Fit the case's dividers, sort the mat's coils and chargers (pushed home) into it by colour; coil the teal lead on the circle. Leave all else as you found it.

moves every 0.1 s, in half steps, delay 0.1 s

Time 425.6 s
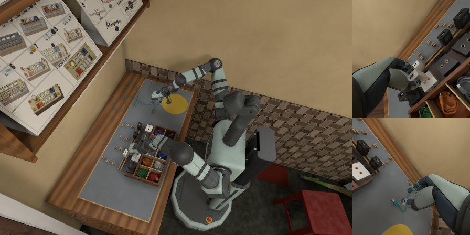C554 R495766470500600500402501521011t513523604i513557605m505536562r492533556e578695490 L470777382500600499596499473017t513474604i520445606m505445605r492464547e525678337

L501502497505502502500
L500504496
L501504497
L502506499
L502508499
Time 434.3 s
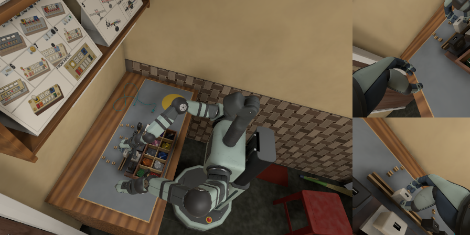C554 R454787391500600500404500528032t513517605i520561606m505561605r492533556e528706419 L465767327500600500598500479032t513483604i520438605m505438606r492466555e539675294

R503514501
R503504501
hold
hold
Rt500502500i500498500m500498500
Rt500505500i500494500m500495500
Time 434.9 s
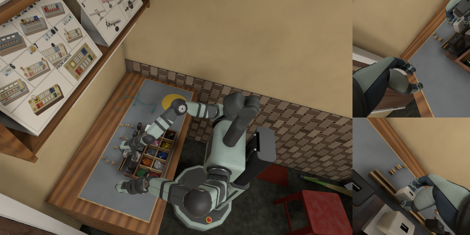C554 R454790391500600500404500528032t513517605i520561606m505561605r492533556e527708419 L465767327500600500598500479032t513483604i520438605m505438606r492466555e539675294

Rt500505500
Rt500505500i500494500m500495500
Rt500505500i500494500m500495500
Rt500505500i500494500m500495500
Rt500500499i500500499m500497500
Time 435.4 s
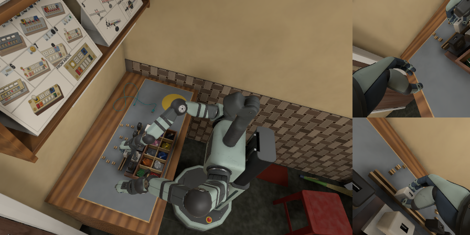C554 R454790391500600500404500528020t513522605i520554606m505555605r492533556e527708419 L465767327500600500598500479032t513483604i520438605m505438606r492466555e539675294

Rt500507498i500496499m500498499r500500499
Rt501514496i499493498m500495498r500500498
Rt502519494i499491497m499493496r500500497
hold
Ri498490497m499492497r500500498
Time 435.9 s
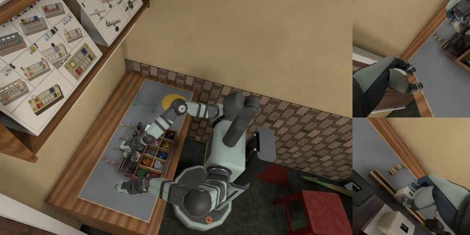C554 R454790391500600500404500528017t513524604i520553606m505554605r492533553e527708419 L465767327500600500598500479032t513483604i520438605m505438606r492466555e539675294

Rr500500498
Rt502517495m500492497r500500498
R503494501
R503470501r500500498
R503446501
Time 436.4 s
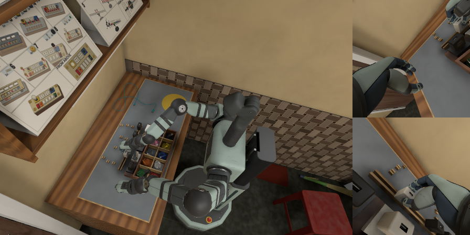C554 R454789391500600500404500528017t513524604i520553606m505554605r492533551e527708419 L465767327500600500598500479032t513483604i520438605m505438606r492466555e539675294

R504428505
R508424514r500501498e514464514
R522444547e516460547
R538468584502500499500e520460580
R546484611
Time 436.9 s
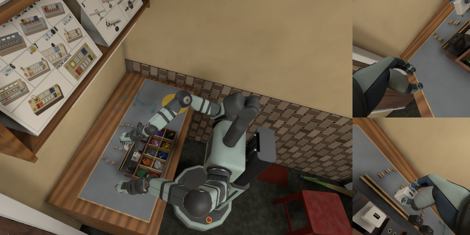C554 R457773397500600500404500528017t513524604i520553606m505553605r492534548e531698425 L465767327500600500598500479032t513483604i520438605m505438606r492466555e539675294

R551494624r499501499
R554496627500502500500
R557496622
R561500599
R566504573
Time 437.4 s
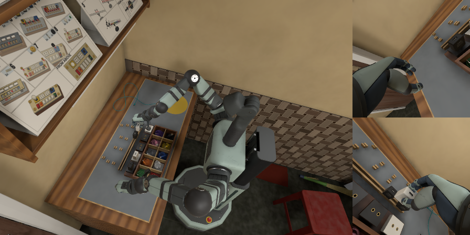C554 R471771430500600500404500528017t513524604i520553606m505553605r491535547e542689454 L465767327500600500598500479032t513483604i520438605m505438606r492466555e539676294

R564506540502500499500
R557508515
R537512501e508504516
R519516499
R509514501
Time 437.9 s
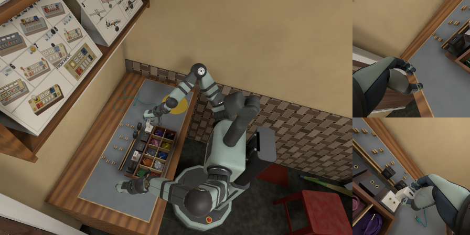C554 R485774437500600501404500528017t513524604i520553606m505553605r491535547e551687466 L465767327500600500598500479032t513483604i520438605m505438606r492466555e539676294

R504508500
hold
hold
hold
hold
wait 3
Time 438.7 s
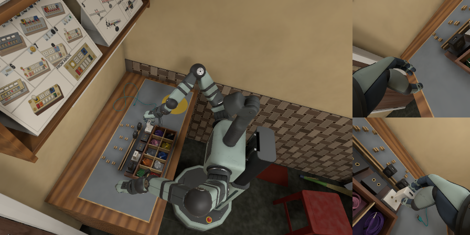C554 R485776438501600501404500528017t513524604i520553606m505553605r491535547e550688467 L465767327500600500598500479032t513483604i520438605m505438606r492466555e539676294

R502500499
hold
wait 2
R504504499497500503500
R505510496495502504500
R504510499
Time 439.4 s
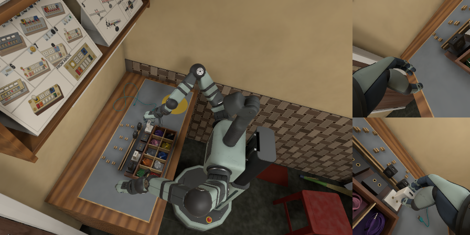C554 R486777437499600500404499529017t513524604i520553606m505553605r491535547e550689467 L465767327500600500598500479032t513483604i520438605m505438606r492466555e539676294

R502506499
R502508499
R504510500
hold
R503500501
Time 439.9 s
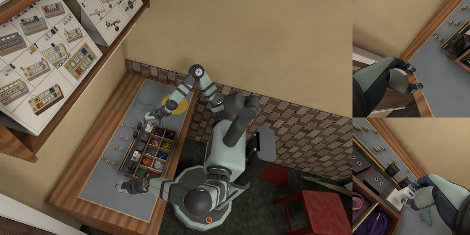C554 R486780437499600499404499529017t513524604i520553606m505553605r491535547e549690467 L465767327500600500598500479032t513483604i520438605m505438606r492466555e539676294

hold
hold
R502508499t503525490i498485494m499488494r500501500
R502520499t504532486i498482493m499485493
R503528501
R503532501t504532485
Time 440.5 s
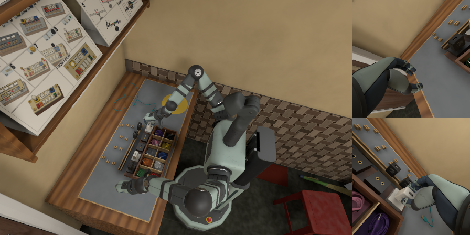C554 R486782437498600499404499529016t512524604i520552605m504553604r491536547e548691467 L465766327500600500598500479032t513483604i520438605m505438606r492466555e539675294

R503530501
R505532502
hold
R504524500
R504514500
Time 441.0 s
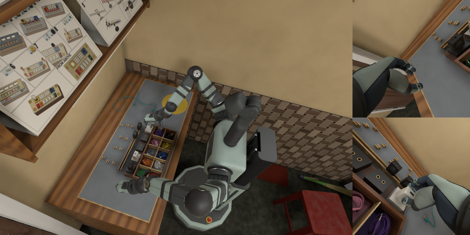C554 R485784437497600499404498530016t512524604i521552605m504553604r491536547e547693467 L465766327500600500598500479032t513483604i520438605m505438606r492466555e538676294

R504502500
R504496499
R504494499
R504494499
R504494499
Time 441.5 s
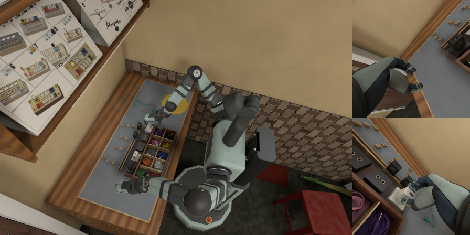C554 R485783437499600499404500529016t512524604i521552606m504553605r491536547e547692467 L465767328500600500598500479032t513483604i520438605m505438606r492466555e539676294

hold
hold
R504498499
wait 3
Rt502520493i497489496m500490496
Rt500504499i500498499m500498499
Rt500499500i500501500m500501500
hold
Rt500499500i500501500
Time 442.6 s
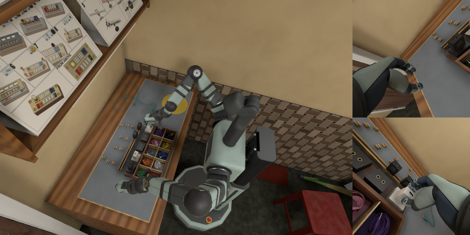C554 R486783437499600499404499529020t512523604i521555606m505555605r491536547e547692467 L465767328500600500598500479032t513483604i520438605m505438606r492466555e539675294

Rm500500499
Rt500496500i500503500m500503500
Rt500494500i500508499m500508499r500499503
Ri499507499r501498505
Rt500497500i499504499m500504500r501498506
Ri499500500m501500500r500499505
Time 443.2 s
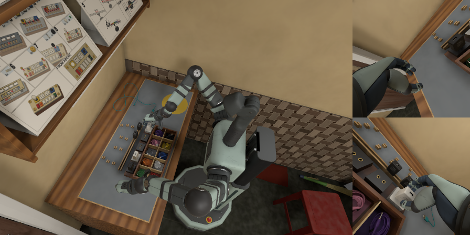C554 R486783437499600499404499529033t512517604i521562605m505563605r492535550e547692467 L465767327500600500598500479032t513483604i520438605m505438606r492466555e539676294

hold
Rr500500502
hold
R503490501
R503468501r500500501
R493454503
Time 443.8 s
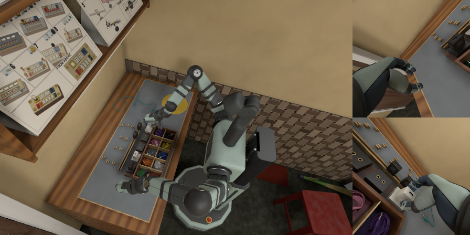C554 R486783437499600499404499529033t512516604i520562605m506562605r492534555e548691467 L465767327500600500598500479032t513483604i520438605m505438606r492466555e539676294

R471456507
R449468511502500499500
R438484513
R444502510501498497500
R462514508
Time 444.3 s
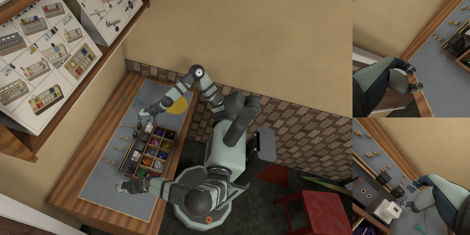C554 R476773439499600500404499529033t512516604i520561605m506562605r492534556e548689464 L465767327500600500598500479032t513483604i520438605m505438606r492466555e539676294

R479518506
R493518503
R498514501
R500508500
R502504499
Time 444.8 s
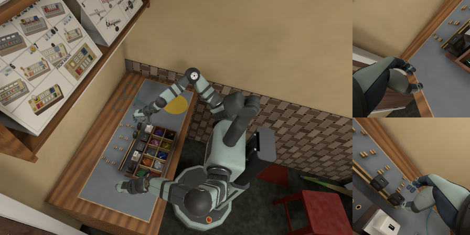C554 R469778440500600500404500528033t512516604i520561605m506562605r492534556e544693463 L465767327500600500598500479032t513483604i520438605m505438606r492466555e539675294

hold
hold
hold
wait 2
R503516503
R504534505
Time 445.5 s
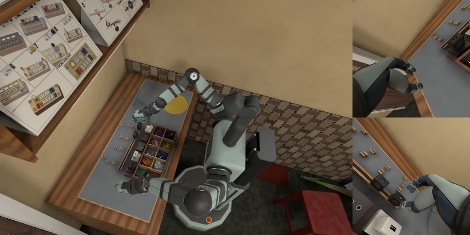C554 R469779440500600500404500528033t512516604i520561605m506562605r492534556e543693463 L465767327500600500598500479032t513483604i520438605m505438606r492466555e539676294

R504538505
R501534504
R503530501
R502526499e488522502
R502516499e493516503
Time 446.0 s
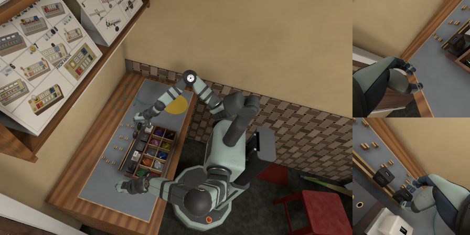C554 R470788441500600500404500528033t512516604i520561605m506562605r492534556e540698463 L465767327500600500598500479032t513483604i520438605m505438606r492466555e539676294

R503504501e496508501
hold
hold
Rt501501500i500499500
Rt501504500i500495500m500496500
hold
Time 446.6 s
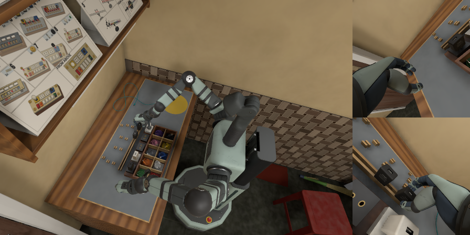C554 R470790441500600500404500528033t512516604i520561605m506562605r492534556e540700464 L465767327500600500598500479032t513483604i520438605m505438606r492466555e539676294

Rt500504500i500496500m500496500
Rt500504500i500495500m500496500
Rm500496500
Rt500503500i500495500m500496500
Rt500499500i499500500m500496500
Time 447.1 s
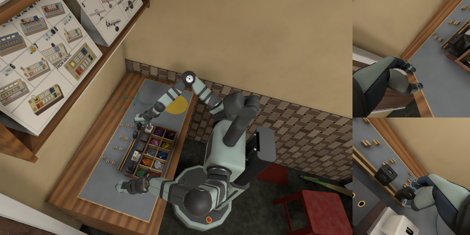C554 R470790441500600500404500528021t513522604i520555605m506556605r492534556e540700464 L465767327500600500598500479032t513483604i520438605m505438606r492466555e539676294

Rt499500500i500499500m500500501
Rt500507499i499496499m500499500r500500499
Rt501514496i499493498m499496498r500500497
Rt502518494i499491497m499493496
Rt502516495
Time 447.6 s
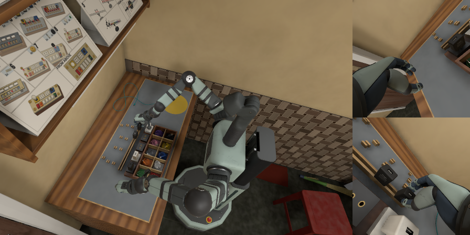C554 R470790441500600500404500528018t512523604i520553605m505554605r492534555e540700464 L465767327500600500598500479032t513483604i520438605m505438606r492466555e539676294

Rt502516495i499490497m500492497r500500498
Rr500500498
Rr500500498
R502494499r500500498
R502474499
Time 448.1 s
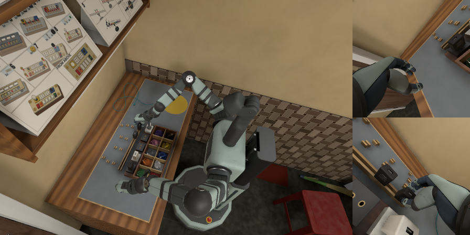C554 R470790441500600500404500528017t512524604i520553605m505554605r492534551e540700464 L465767327500600500598500479032t513483604i520438605m505438606r492466555e539676294

R502450499r500500498
R502432499
R503428492
R507444461r500501498
R512466429502500499500
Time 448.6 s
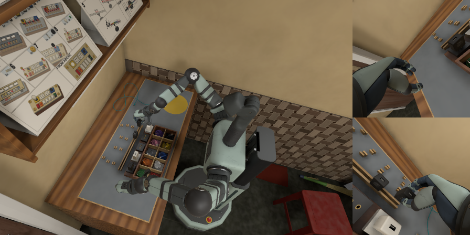C554 R470777440500600500404500528017t512523604i520553605m506554605r492534549e544693463 L465767327500600500598500479032t513483604i520438605m505438606r492466555e539676294

R525486420
R539500428
R545508449
R542510469499500498500e496500489
R529512485
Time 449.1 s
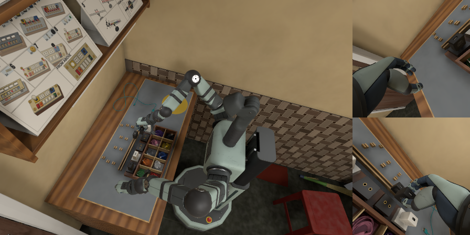C554 R477774422500600501404500529017t512523604i520553605m506554605r492535547e542687452 L465767327500600500598500479032t513483604i520438605m505438606r492466555e539676294

R514516492
R506512498
R503508501
hold
hold
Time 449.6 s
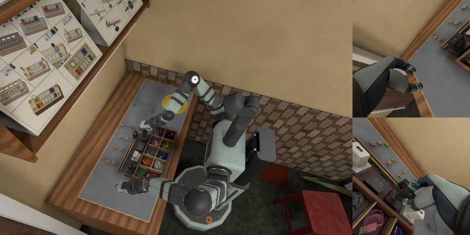C554 R481777419501600501404501529017t512523604i520553605m506554605r492535547e541688451 L465767327500600500598500479032t513483604i520438605m505438606r492466555e539676294

Rt503517495r500501500
hold
hold
R503500501498502505500
R503500501497504508500
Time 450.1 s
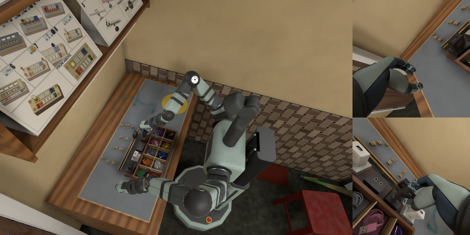C554 R481777419501600501404500529017t513523604i520553605m506553605r492536547e541688451 L465767327500600500598500479032t513483604i520438605m505438606r492466555e539676294

R503502501
R503504501
R503508501
R503508501
R502506499
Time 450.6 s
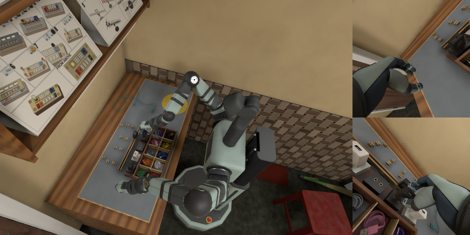C554 R481779420498600499405498530017t513523604i520553605m506553605r492536547e541689451 L465767327500600500598500479032t513483604i520438605m505438606r492466555e539676294

hold
R503498501
hold
hold
hold
R503510501t504525491i497486495m499489495
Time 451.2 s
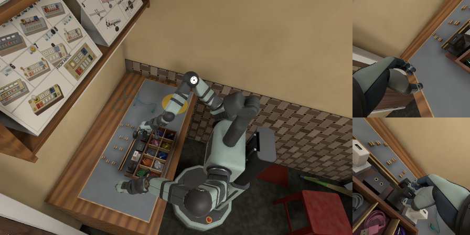C554 R481779420498600499405498530017t513523604i520553605m506553605r492536547e540690451 L465767327500600500598500479032t513483604i520438605m505438606r492466555e539676294

R503520501t504531486i497483493m499486493
R503526501t504531486i497482493m499485493
R503530501500502500500t504531486
R503530501
R505532502
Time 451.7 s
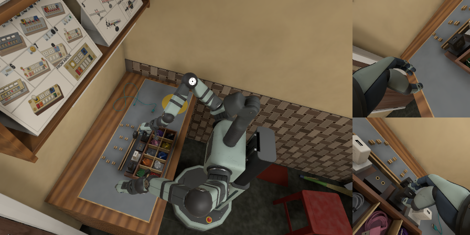C554 R480783419497600499405497531016t513524604i520552605m505553604r492536547e539692450 L465766327500600500598500479032t513483604i520438605m505438606r492466555e539676294

R505526502
R504522500
R504512500
R504500500
R504496500
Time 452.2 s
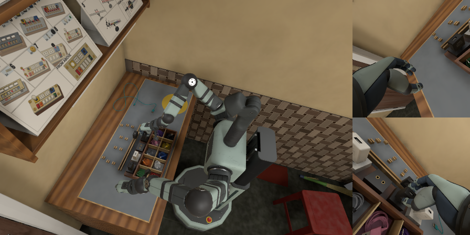C554 R480784420497600499405497531016t512525604i520553605m505553604r492536547e538692450 L465767327500600500598500479032t513483604i520438605m505438606r492466555e538676294

R504492500
hold
hold
R504498500
hold
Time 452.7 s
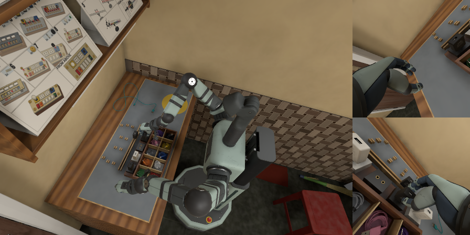C554 R480783420498600499405498531016t513525604i520553606m505554605r492536547e539691450 L465767327500600500598500479032t513483604i520438605m505438606r492466555e539676294

hold
hold
R503498501
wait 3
Rt503530487i497483493
Rt501515495i499492497m500493497
Rt501500500i501500500m500499500
Rt500499500i501500500m500501500
Ri500501500
Rt500500499m500501500
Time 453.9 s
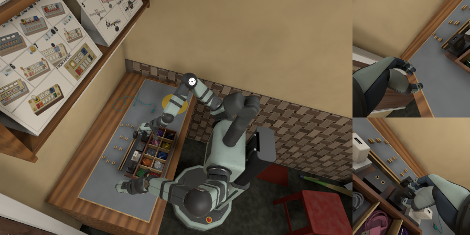C554 R480783420498600499405498531019t513523604i521554606m505555605r492536547e539691450 L465767327500600500598500479032t513483604i520438605m505438606r492466555e539676294

Rt500499500i499501500m500501500
Rt500495500i499505500m500505500r500500501
Rt500493500i500509499m500507499r500499504
Rt500495501i500506500m500505500r500498505
Rt500498500m500502500r500498506
hold
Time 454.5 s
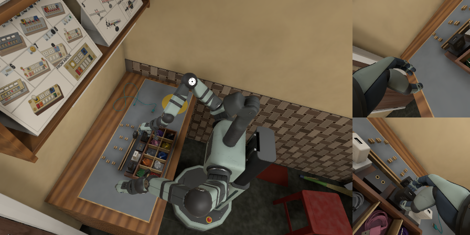C554 R480783420498600499405498531033t513516604i520563605m505562605r492534551e539691450 L465767327500600500598500479032t513483604i520438605m505438606r492466555e539676294

Rt500501500i500499500r500500503
hold
hold
R503484501r500500501
R504460499
R488450502500498500500
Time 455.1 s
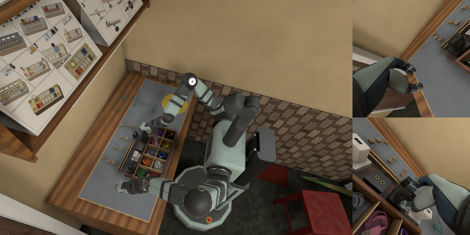C554 R480782420498600499405498531032t513517604i520562606m505562605r492534555e539691451 L465767327500600500598500479032t513483604i520438605m505438606r492466555e539676294

R464458512
R444474517501498497500
R440492516500498496500
R449506513501498497500
R467514510
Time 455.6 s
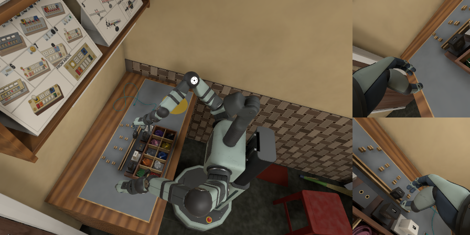C554 R470773422500600499404500529032t513517604i520562606m505562605r492534556e540689450 L465767327500600500598500479032t513483604i520438605m505438606r492466555e539676294

R485518506500498500500
R495516504
R499512503
R500508500
hold
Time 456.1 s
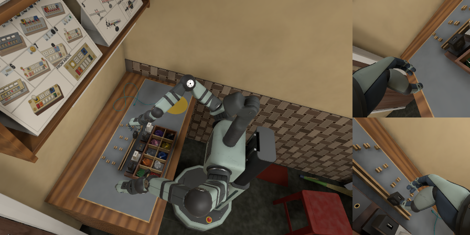C554 R464778424501600500404500528032t513517604i520562606m505562605r492534556e537693449 L465767327500600500598500479032t513483604i520438605m505438606r492466555e539676294

hold
hold
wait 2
R503516503
R504534505
R504538505
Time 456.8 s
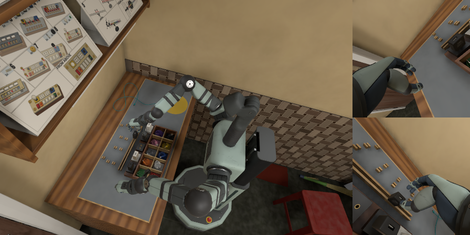C554 R464780423500600500404500528032t513517604i520562606m505562605r492534556e536694449 L465767327500600500598500479032t513483604i520438605m505438606r492466555e539676294

R503534503
R503530501
R503526501
R503516501
hold
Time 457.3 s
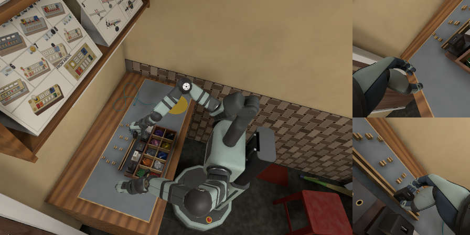C554 R465789424500600500404500528032t513517604i520562606m505562605r492534556e533699449 L465767327500600500598500479032t513483604i520438605m505438606r492466555e539676294

hold
hold
Rt500503500i500495500m500497500
Rt500505500i500494500m500495500
Ri500494500
Rt500504500i500493500m500495500
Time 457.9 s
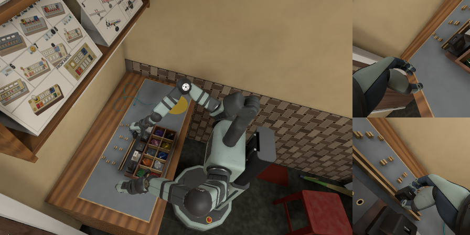C554 R465790424500600500404500528025t513520604i520557606m505558605r492534556e533700449 L465767327500600500598500479032t513483604i520438605m505438606r492466555e539676294

Rt500504500i500493500m500495500
R503498501500502500500t500504500i500497499m500495500
Rt500499500i500499499m500495500
Rt500507498i499494498m500498499r500500499
Rt501514496i499491498m500496498r500500497
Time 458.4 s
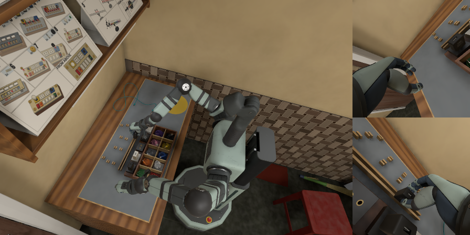C554 R465790424500600500404500529020t513521605i520553605m505553606r492534556e533700448 L465767327500600500598500479032t513483604i520438605m505438606r492466555e539676294

R503500501t502520494i499490497m499494497
Rm499493497
Ri498489497m499492497r500500498
Rr500500498
Rr500500498
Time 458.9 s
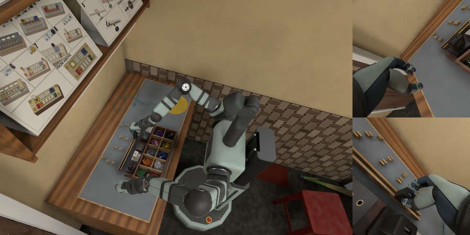C554 R465790424500600500404500529017t512523604i520552606m505553605r492534552e533700448 L465767327500600500598500479032t513483604i520438605m505438606r492466555e539676294

R503486501
R503466501r500500498e509488507
R503446497
R503434490
R505444468m500493497r500501498
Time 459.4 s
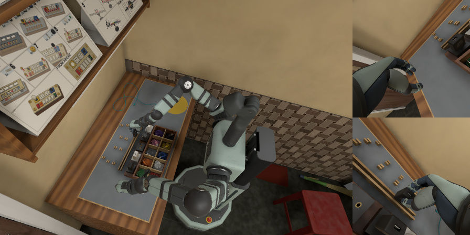C554 R465782423500600500404500529017t512523604i520552606m505553605r492534549e535697449 L465767327500600500598500479032t513483604i520438605m505438606r492466555e539676294

R509466433
R519488420
R533496428503498501500
R540498448r500501499
R539498468 L503496503500500500500
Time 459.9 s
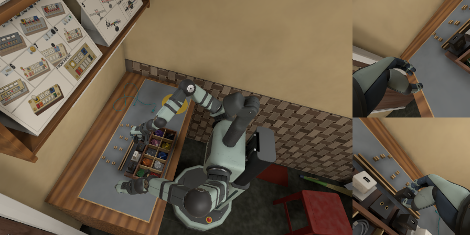C554 R469775406500600501404500528017t512523604i520552606m505553605r492535548e536691438 L465767327500600500598500479032t513483604i520438605m505438606r492466555e539676294

R533502481
R521504488
R512506493
R507506497
R504504500
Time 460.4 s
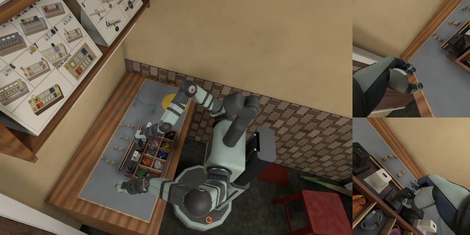C554 R475777402500600501404499528017t512523604i520552606m505553605r492536547e536690435 L465767327501600500598499479032t513483604i520438605m505438606r492466555e539676294

hold
hold
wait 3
R499498503496502501500
R497498503494504502500
R500500504
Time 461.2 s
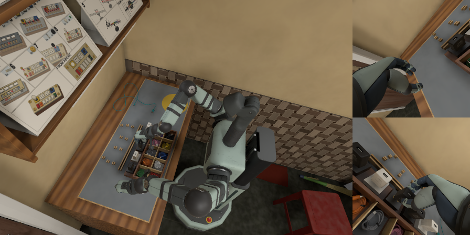C554 R475777402499600500404499529017t512523604i520552606m505553605r492536547e536690435 L465767327501600500598499479032t513483604i520438605m505438606r492466555e539676294

R503502501
R503506501
R503508501
R503506501
hold
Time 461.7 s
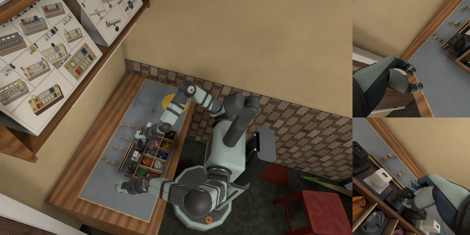C554 R475779402499600499405499530017t512523604i520552606m505553605r492536547e535691436 L465767327501600500598499479032t513483604i520438605m505438606r492466555e539676294

hold
hold
R503508501t504527490i497485494m500489495
R503520501t505533485i497482492m499486493
R503526501t505533485i497481492m499486493
R503530503t505534484i497481492m499486493
